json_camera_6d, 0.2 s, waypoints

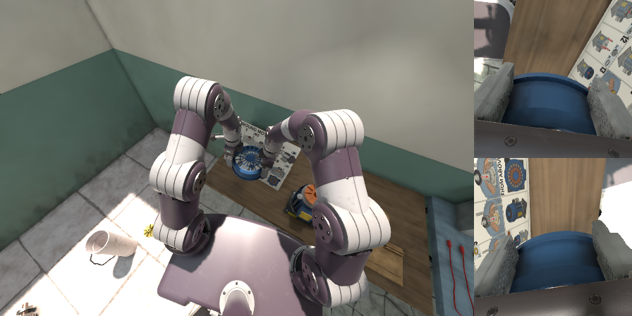R 142 47 753, 1 59 81, -37 76 -54, 81. L -18 -5 789, 1 56 83, 35 -78 52, 81. Base. Camera 914, 0 -57 -82
{"right": {"position": [0.142, 0.047, 0.753], "rotation": [0.929, 0.295, -0.223, -0.370, 0.755, -0.541], "gripper": 0.081}, "left": {"position": [-0.018, -0.005, 0.789], "rotation": [-0.935, -0.287, 0.208, 0.354, -0.775, 0.523], "gripper": 0.081}, "base": [0.000, 0.000, 0.000]}

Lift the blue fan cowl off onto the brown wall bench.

{"right": {"position": [0.081, 0.064, 0.828], "rotation": [0.931, 0.302, -0.207, -0.366, 0.766, -0.528], "gripper": 0.080}, "left": {"position": [-0.068, 0.018, 0.861], "rotation": [-0.936, -0.288, 0.200, 0.351, -0.770, 0.533], "gripper": 0.080}, "base": [0.000, 0.000, 0.001]}
